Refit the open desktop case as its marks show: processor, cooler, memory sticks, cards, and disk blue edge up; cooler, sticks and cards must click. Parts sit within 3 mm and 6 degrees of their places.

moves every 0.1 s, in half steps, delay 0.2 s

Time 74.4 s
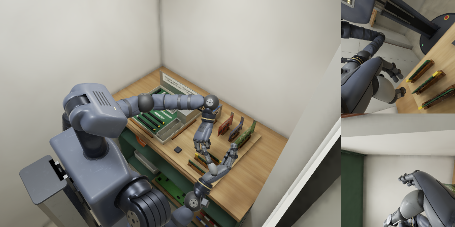C546 R547687391495432573599505512096t515488623i521606624m504606625r487607622l472604602e471755307 L541735423532591472571496571019t515470624i524437625m506437625r490460566l479461560e469700465

hold
hold
hold
hold
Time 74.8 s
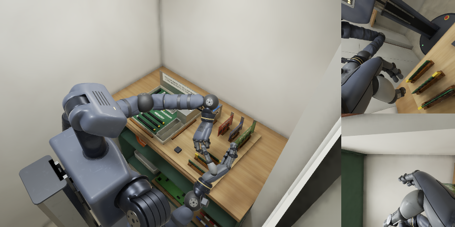C546 R546687390495432573599505512096t515488623i521606624m504606625r487607622l472604602e471755307 L540735423533591473571496571019t515470624i524437625m506437625r490460566l479461560e469700465

hold
L501530498
L507562497
L507578497
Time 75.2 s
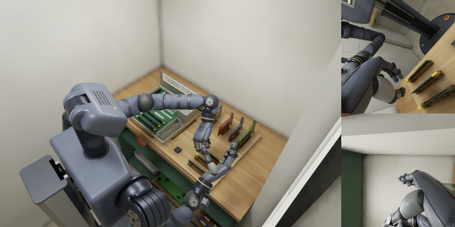C546 R546687390495432573599505512096t515488623i521606624m504606625r487607622l472604602e471755307 L540737423533590473570496571019t515470624i524437625m506437625r490460566l479461560e469701464

L507576497
L505566496
L504554498
L503544499
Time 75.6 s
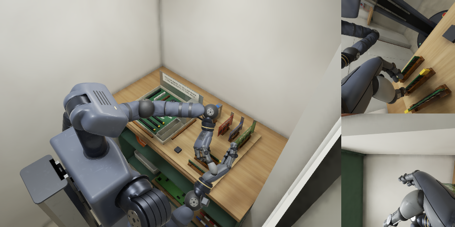C546 R546687391495432573599505512096t515488623i521606624m504606625r487607622l472604602e471755307 L542753422532591472571496571019t515470624i524437625m506437625r490460566l479461560e469707460

L502534501
L500518500
hold
hold
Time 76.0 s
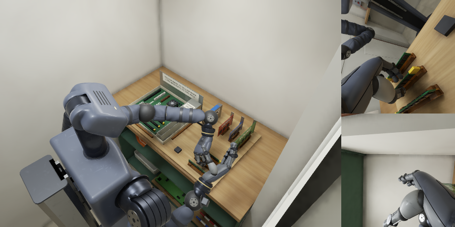C546 R546687391495432573599505512096t515488623i521606624m504606625r487607622l472604602e471755307 L542760422532591472570496571019t515470624i524437625m506437625r490460566l479461560e470710458

Lt500496500i500503500m500504500
Lt500495500
Li500504500m500505500
Lt500496500i500504500m500505500
Lt500496500i500504500m500505500
